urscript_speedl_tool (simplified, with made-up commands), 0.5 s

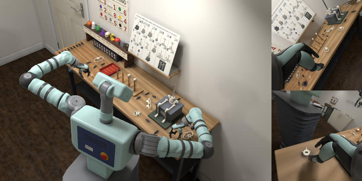R 259 1361 1029, -10 92 -37, -97 -1 26, 21, tips 13 16 105, 13 63 106, 5 36 62. L -330 1159 1384, 0 100 -1, -91 0 -42, 14, tips 13 -21 105, 13 -58 106, 6 -37 62. Base. Camera 1409, 1 68 73, 100 -1 0

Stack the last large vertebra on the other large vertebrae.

right: speedl(in_tool([0.015, 0.000, 0.065, 0.00, 0.00, 0.00]), a=5)
right: rq_move(188)
right: set_thumb([0.000, 0.000, 0.000])
right: set_index([0.000, 0.000, 0.000])
right: set_middle([0.000, 0.000, 0.000])
left: speedl(in_tool([0.001, 0.000, 0.000, 0.00, 0.00, 0.00]), a=5)
left: rq_move(211)
left: set_thumb([0.000, 0.000, 0.000])
left: set_index([0.000, 0.000, 0.000])
left: set_middle([0.000, 0.000, 0.000])
set_base([0.000, 0.000, 0.000])
